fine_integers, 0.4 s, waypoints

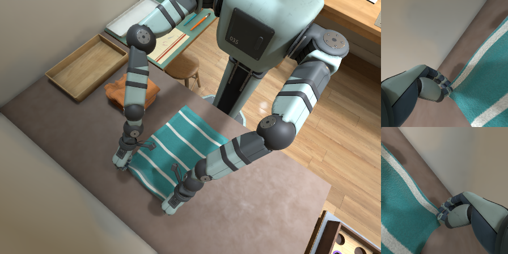R 676 -107 825, 8 2 -100, 99 6 8, 1, tips 14 36 102, 18 50 105, 3 50 105, -11 45 102. L 680 128 823, 7 -1 -100, -100 7 -7, 1, tips 13 -34 102, 17 -48 105, 4 -48 105, -11 -44 103. Base. Camera 651 145 1616, -32 -18 -93, -63 78 7
67631,-10730,82526,21174,22512,1044,148,1429,3565,10234,1813,4971,10503,319,4973,10470,-1088,4545,10200,67980,12808,82261,-21120,22564,-854,103,1326,-3449,10246,1708,-4827,10458,386,-4798,10467,-1074,-4417,10252,0,0,0

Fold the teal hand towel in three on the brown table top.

67557,-10717,82683,21173,22522,1032,0,1473,4793,9702,1714,3944,10126,315,4582,10323,-1089,4597,10201,67983,12858,82436,-21112,22572,-838,0,1430,-4833,9648,1707,-3823,10155,386,-4196,10266,-1074,-4361,10251,-2,-1,4
